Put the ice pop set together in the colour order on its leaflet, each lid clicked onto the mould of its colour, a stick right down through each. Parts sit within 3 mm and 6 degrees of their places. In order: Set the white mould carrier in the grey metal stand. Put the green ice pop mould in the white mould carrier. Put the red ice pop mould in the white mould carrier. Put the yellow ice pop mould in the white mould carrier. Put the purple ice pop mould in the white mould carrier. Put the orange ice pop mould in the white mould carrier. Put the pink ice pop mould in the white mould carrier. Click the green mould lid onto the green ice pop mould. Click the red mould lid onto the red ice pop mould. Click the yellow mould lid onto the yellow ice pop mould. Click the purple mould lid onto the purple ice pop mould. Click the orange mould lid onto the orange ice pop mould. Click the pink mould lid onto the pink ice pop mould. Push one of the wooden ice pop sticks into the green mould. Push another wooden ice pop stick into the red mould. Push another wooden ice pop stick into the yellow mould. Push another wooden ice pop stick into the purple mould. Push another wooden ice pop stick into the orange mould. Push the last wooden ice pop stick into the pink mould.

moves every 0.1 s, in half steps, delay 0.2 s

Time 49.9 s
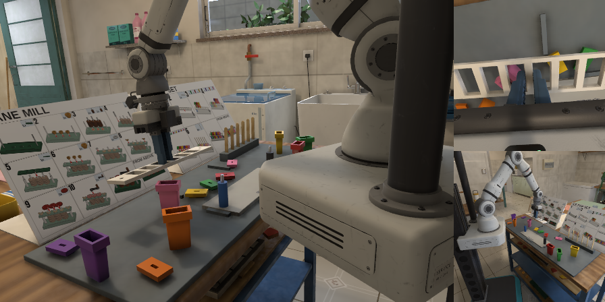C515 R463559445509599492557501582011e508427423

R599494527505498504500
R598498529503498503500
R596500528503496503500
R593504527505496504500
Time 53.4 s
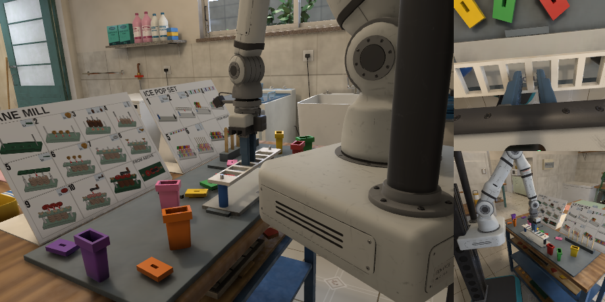C515 R510566459499600500553501585021e531420435

R558462569498528499534
R568474582498530499500
R572484588501528498500
R574492588501526498500
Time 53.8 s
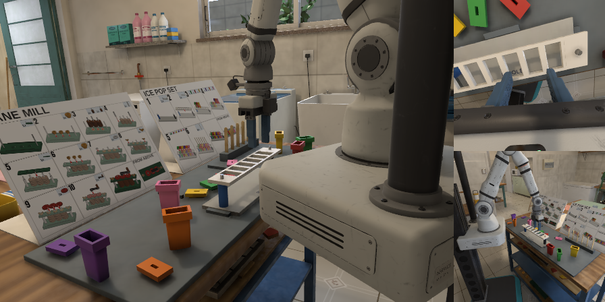C515 R520557471499600499567501574055e541416433

R574498588501526498500
R574502588501526498500
R574504588501526498500
R574506588501526498500
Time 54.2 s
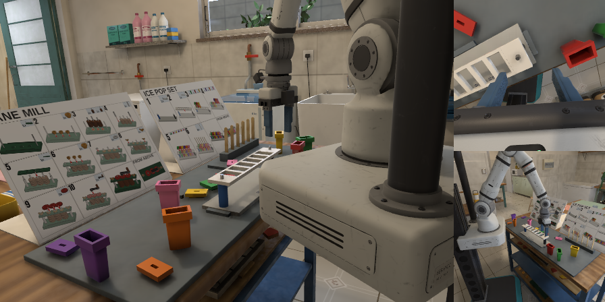C515 R535555490499600499580501559066e550418441

R574512588501526498500
R571514585501528498500
R561516572501528498500
R548518556503524499500
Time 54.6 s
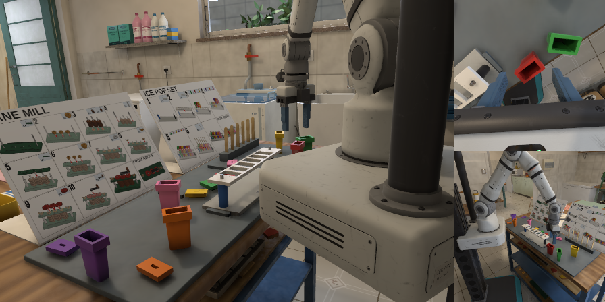C515 R551557509499600499591501542066e558424451

R529516535503518499500
R513510516500512500500
R503504503
hold
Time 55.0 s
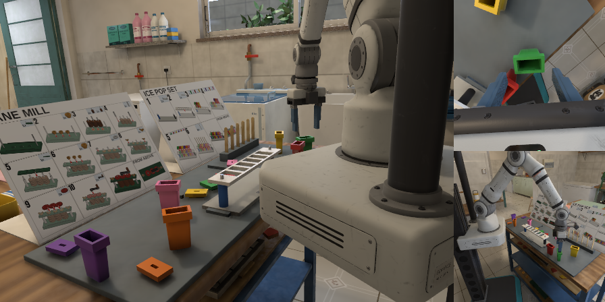C515 R560560520500600499596500527066e563430459

R500500500
hold
R499502502
R497512503
R493522506
R496532505
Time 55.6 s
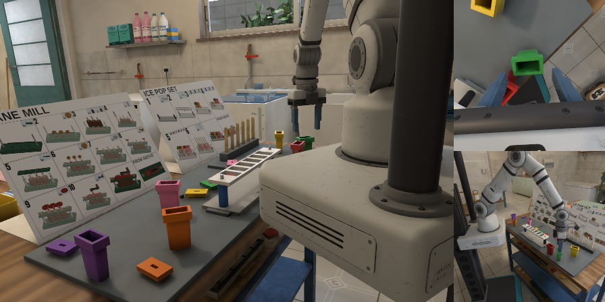C515 R560561520500600499597500526066e563431460

R498536504
R500528500
R500516500
R501508498
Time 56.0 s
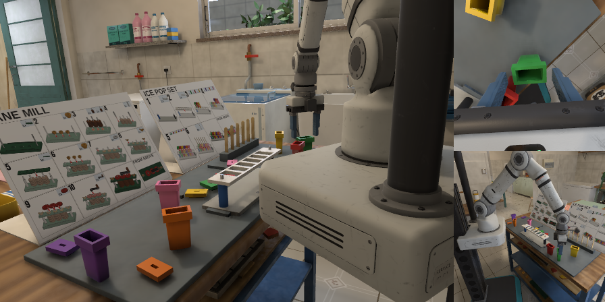C515 R559567521500600499597500526066e563435464

hold
R500500500
R500498500500500500476
hold
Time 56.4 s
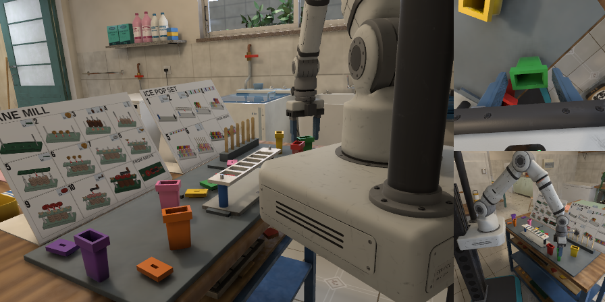C515 R559569521500600499597500526066e563436465

hold
hold
hold
hold
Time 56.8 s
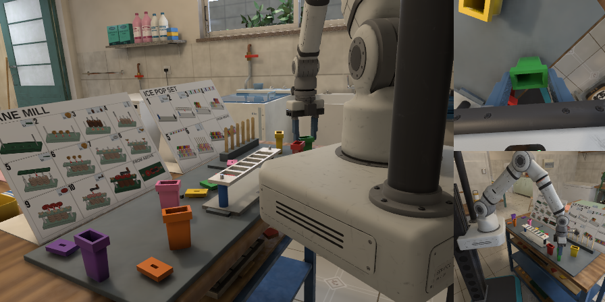C515 R559569521500600499597500526051e563436465

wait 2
R500484500
R500464500
R499434497
R496412494500504500500
R484408476500512500500
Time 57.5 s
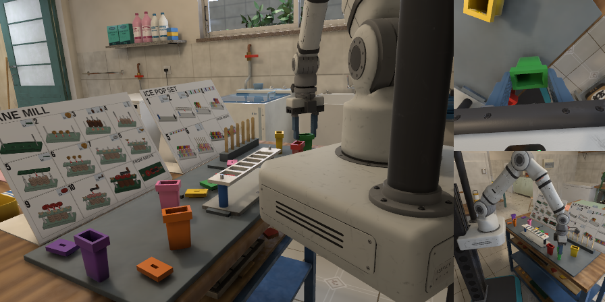C515 R559566521500600499597500526051e563434463

R467420454500520500500
R449440434500524500500
R439458421500524500500
R434472413500524500500
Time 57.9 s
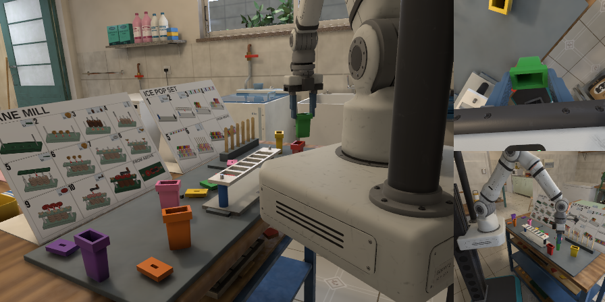C515 R556547516500600500598500518051e561423450

R433480410499522502500
R431488409497520501500
R431492409497520501500
R431496409499522502500
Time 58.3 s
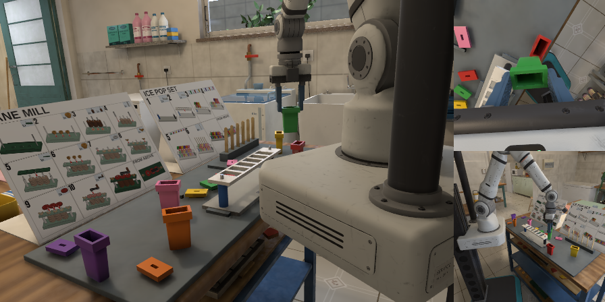C515 R542540497500600501600500500051e556414435

R431500409499522502500
R429502409499520502500
R429506409499520502500
R431508409499522502500
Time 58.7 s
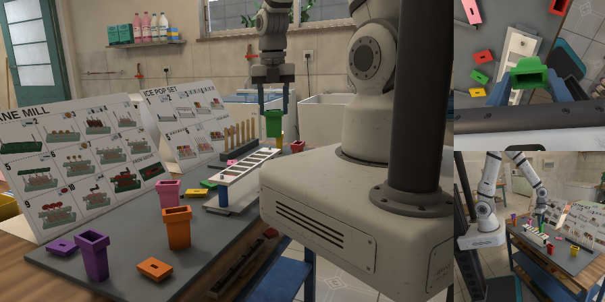C515 R527539478500600500599500484051e552409423

R431508409497522501500
R430510411497522501500
R432514412499522502500
R441516422499522502500
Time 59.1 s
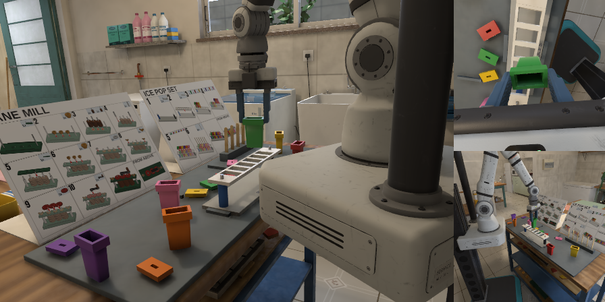C515 R513541458500600500595500468051e547407414

R452516437497522501500
R470514462497518501500
R485510483499512502500
R493504495
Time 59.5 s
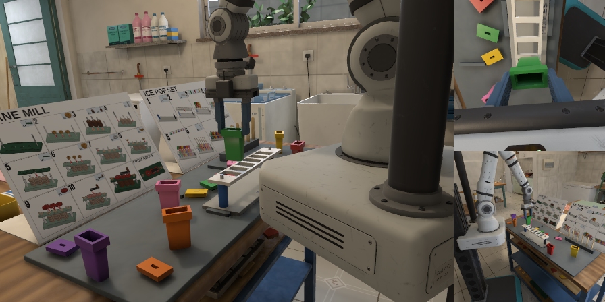C515 R501544441501600500588500453051e541408410

hold
hold
hold
R502514501
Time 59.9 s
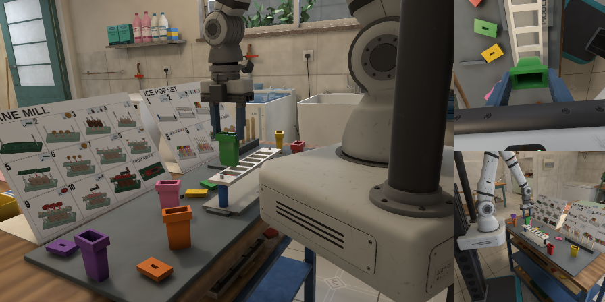C515 R499545439500600500586500448051e540408410

R503530503
R501546503497500501500
R502554501
R502556501500500500500
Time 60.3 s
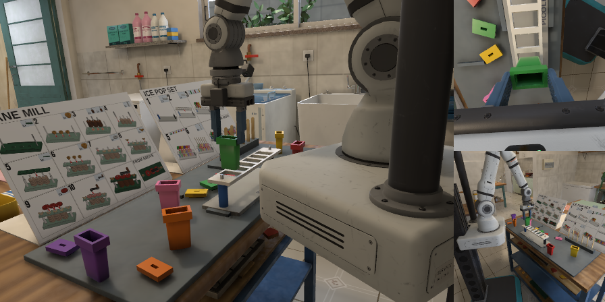C515 R499548439500600500586500448051e537409412

R500552500
R500542500
R501532498
R501522498
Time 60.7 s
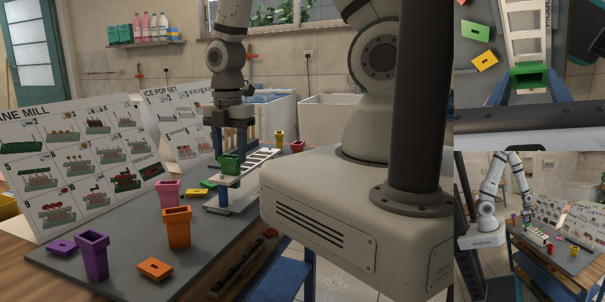C515 R499560440500600499586500448051e528415420

R500514500
hold
hold
R500500500
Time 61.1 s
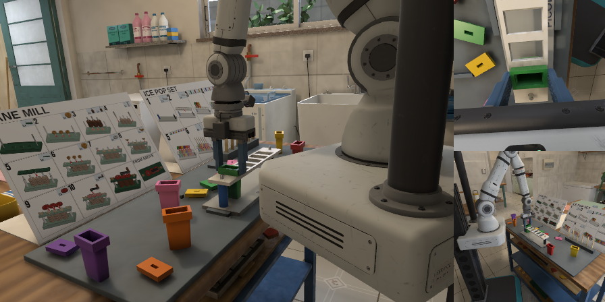C515 R499565439500600499585500448051e523418423

hold
hold
hold
R500500500500500500515
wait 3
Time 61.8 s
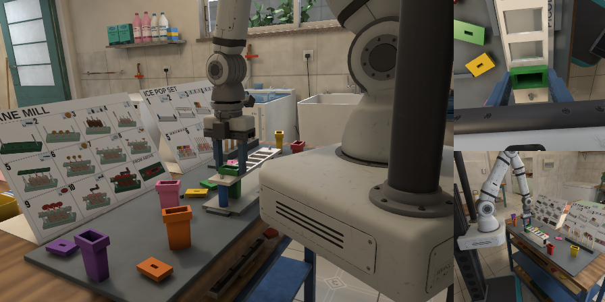C515 R499565440500600499586500448051e523418423

hold
hold
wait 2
R502486501500504500500
R503472503500508500500
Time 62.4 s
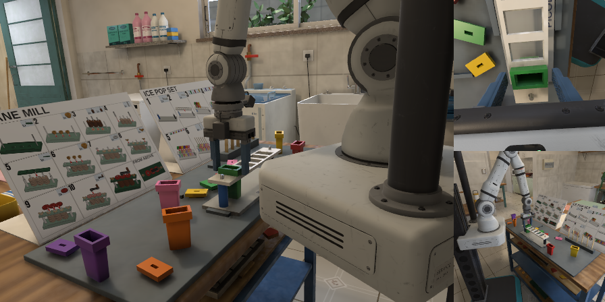C515 R499565440500600499585500448066e523418423

R511452511500518500500
R519440523500528500500
R531444536500534500500
R539458548500536500500
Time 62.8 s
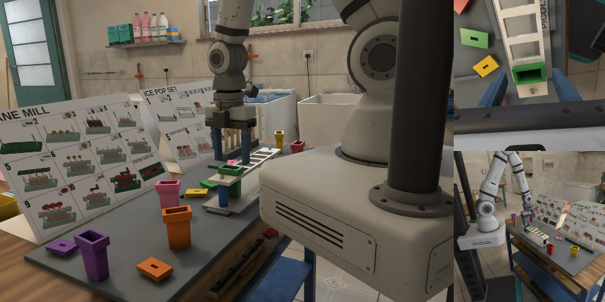C515 R500558441500600499580500440066e529415420

R545472555500538500500
R548480558501538498500
R551486562501536498500
R552494564501536498500
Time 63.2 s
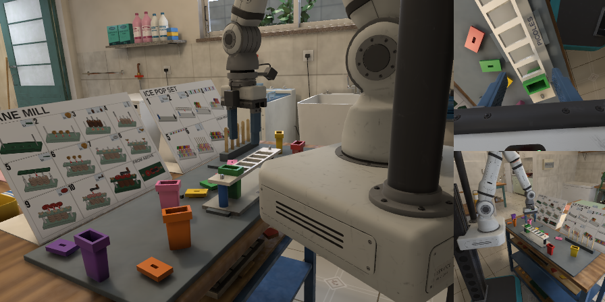C515 R509549452499600499560500420066e540410418

R554500565501536498500
R555504568503536499500
R555508568503538499500
R555512568501538498500
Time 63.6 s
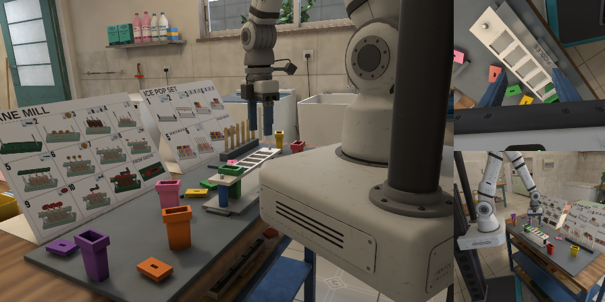C515 R520548466499600499537499407066e546410423

R554514569501536498500
R555516568501536498500
R554518565500536500500
R552520564500536500500
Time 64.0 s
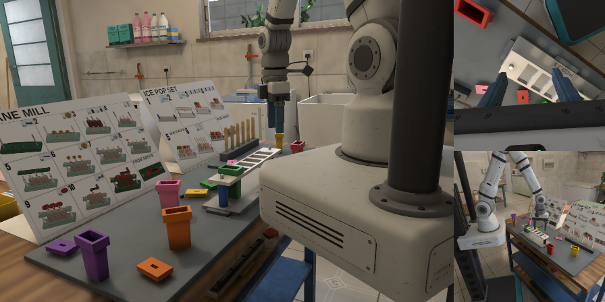C515 R532551480500600500509500400066e550413432

R551522562501536498500
R548524558501538498500
R544524552503536499500
R538524546503534499500
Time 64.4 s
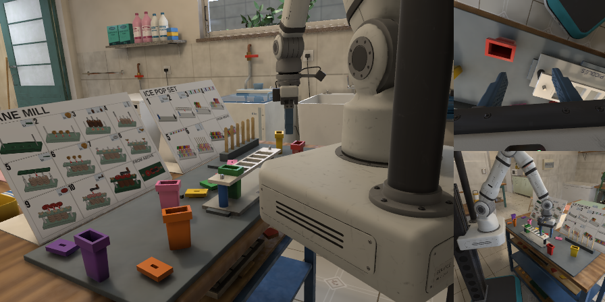C515 R543555494500600499482499402066e554418443

R528520533501530498500
R519516523500526500500
R511510511500518500500
R503506503500510500500
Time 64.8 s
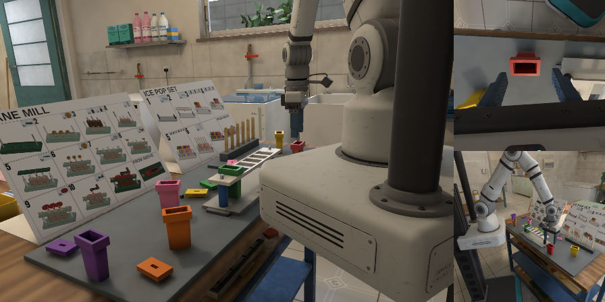C515 R550560503500600499458499409066e557424451

R500502500
hold
hold
R498510499
R496522498500502500500
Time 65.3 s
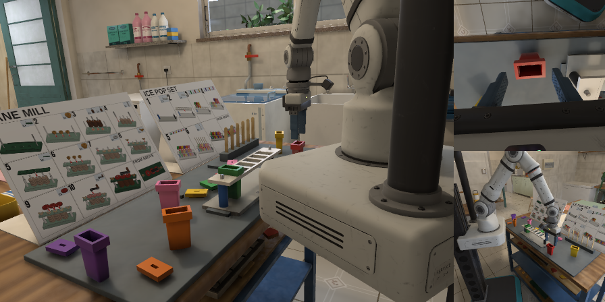C515 R551561504500600499452499412066e558425453

R496532498
R498532499
R500524500
R500514500
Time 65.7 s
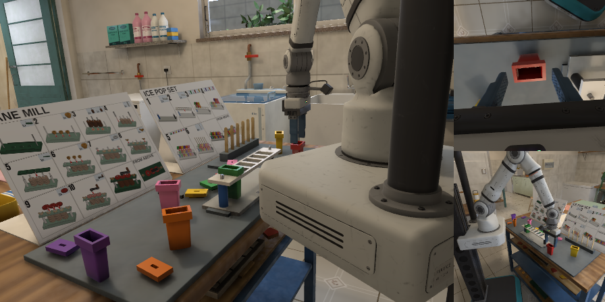C515 R550565504500600499451499413066e557427456

hold
R500502500
R500500500502500501476
hold
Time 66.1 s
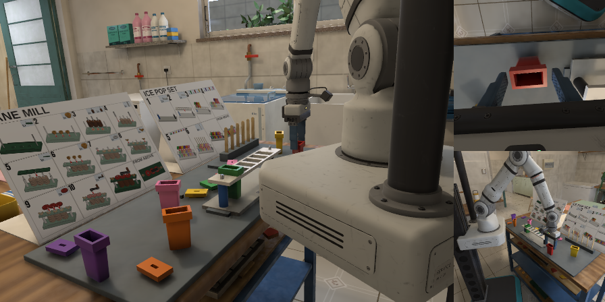C515 R550569504500600499451499413066e557430458

hold
hold
hold
hold
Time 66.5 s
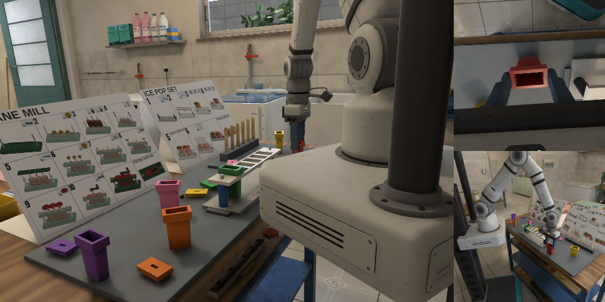C515 R550569504500600500451500413052e557429458

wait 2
R500486500498496499500
R499468497498492499500
R491444490501484498500
R484428481501472498500
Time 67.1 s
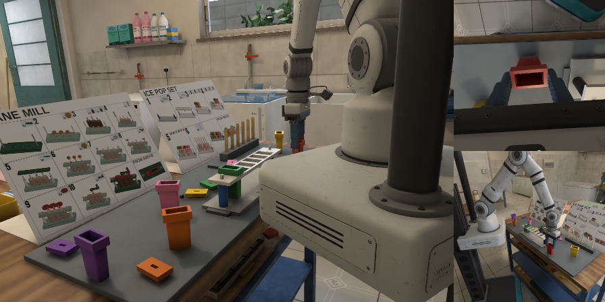C515 R550567504500600499453499412051e557429458

R474428468500466500500
R467438459499464502500
R461448452500464500500
R458456450500462500500
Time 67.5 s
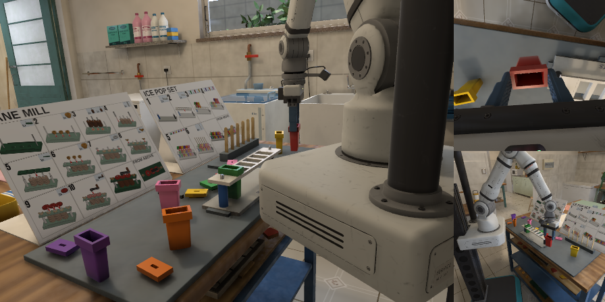C515 R546553498500600500472500404051e556420446

R455464447498462499500
R453470444497464501500
R452476442499464502500
R451480441500462500500
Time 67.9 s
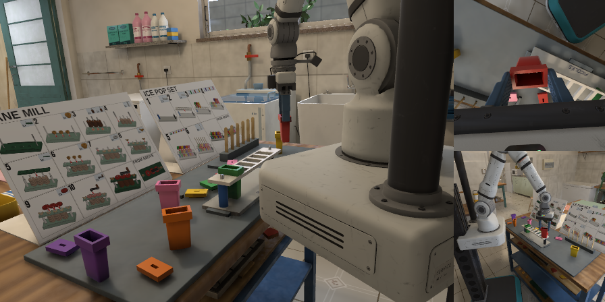C515 R537544487501600500500500400051e554413433

R450484443500462500500
R450486443497464501500
R451490441497464501500
R451494441500464500500
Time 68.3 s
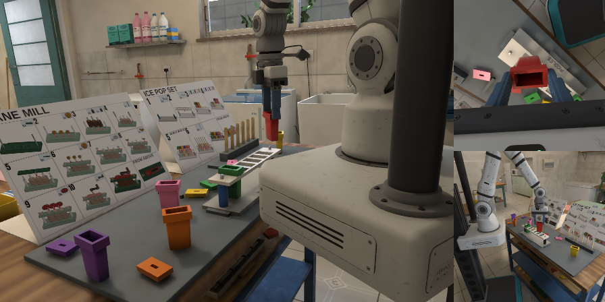C515 R526540474501600500528500404051e552409423

R452498442500464500500
R451500446499462502500
R455504447499462502500
R456508450499464502500
